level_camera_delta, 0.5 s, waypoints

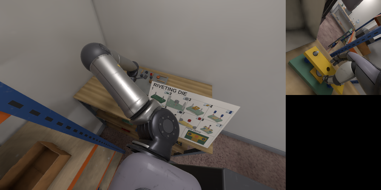R -79 554 371, 0 100 0, -33 0 -94, 42, tips 13 13 105, 20 67 105, 5 68 105, -8 34 55. Base. Head -67 55. Camera 649, 0 82 57, 100 0 0

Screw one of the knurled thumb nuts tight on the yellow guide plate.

R511477544500536500501t500499500i500500500m500500499r500500501 B500500500
